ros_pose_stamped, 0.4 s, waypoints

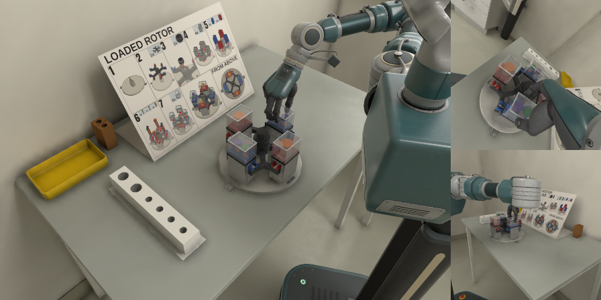R 297 -269 923, 0 0 -100, 51 86 0, 40, tips 16 18 125, 24 73 126, 6 73 125, -10 43 56, -22 42 51. Base. Camera 263 551 1583, 17 -69 -71, -97 -23 -1
pose: {position: {x: 0.2967, y: -0.2686, z: 0.9229}, orientation: {x: -0.264, y: -0.965, z: -0.001, w: 0.002}}
gripper: {position: 0.0396}
thumb: {thumb_x: 0.0162, thumb_y: 0.0183, thumb_z: 0.1245}
index: {index_x: 0.0237, index_y: 0.0730, index_z: 0.1256}
middle: {middle_x: 0.0063, middle_y: 0.0729, middle_z: 0.1254}
ring: {ring_x: -0.0102, ring_y: 0.0428, ring_z: 0.0562}
little: {little_x: -0.0218, little_y: 0.0417, little_z: 0.0509}
base: {forward: 0.0000, left: 0.0000, turn_left: 0.000}

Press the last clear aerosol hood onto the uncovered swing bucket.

pose: {position: {x: 0.2959, y: -0.2687, z: 0.9230}, orientation: {x: -0.263, y: -0.965, z: -0.001, w: 0.001}}
gripper: {position: 0.0438}
thumb: {thumb_x: 0.0161, thumb_y: 0.0158, thumb_z: 0.1248}
index: {index_x: 0.0235, index_y: 0.0758, index_z: 0.1258}
middle: {middle_x: 0.0064, middle_y: 0.0757, middle_z: 0.1255}
ring: {ring_x: -0.0103, ring_y: 0.0430, ring_z: 0.0561}
little: {little_x: -0.0214, little_y: 0.0417, little_z: 0.0508}
base: {forward: -0.0001, left: -0.0001, turn_left: 0.000}
